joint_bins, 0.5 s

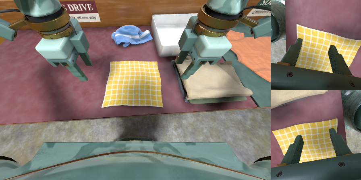R joints 117 43 -78 128 153 -125 41, 401 -154 179, 1 -1 -100, -100 -1 -1, 55. L joints 139 45 -103 129 148 -103 22, 396 162 175, -1 1 -100, 100 0 -1, 55. Torso joints 192. Base. Head 0 62. Camera 200 0 405, 47 0 -88, 0 -100 0

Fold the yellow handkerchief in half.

128 128 128 128 128 128 128 126 128 128 128 128 128 128 128 127 128 120 128 128 128 128
